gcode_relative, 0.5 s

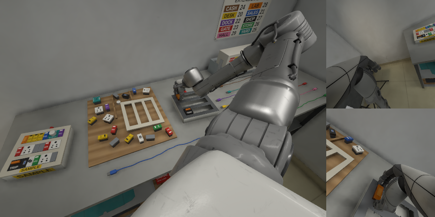R 431 -656 64, 0 0 -100, 80 -59 0, 43, tips 14 20 134, 26 80 135, 6 80 135, -12 47 60. L 406 561 310, 0 0 -100, -100 0 0, 104, tips 9 10 133, 25 -112 135, 6 -113 135, -11 -113 131. Base. Head -52 46. Camera 102 -65 642, 42 -55 -72, -79 -61 0

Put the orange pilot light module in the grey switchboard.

T1 G91 G1 X21.0 Y-12.5 Z27.4 A-1.1 B-2.0 C0.0 S59.8
T1 M100 (thumb) -1.4 -9.2 0.0
T1 M100 (index) 0.1 10.9 0.1
T1 M100 (middle) 0.0 11.6 0.7
T1 M100 (ring) 0.0 -1.0 5.1
T2 G91 G1 X-0.4 Y1.0 Z-0.3
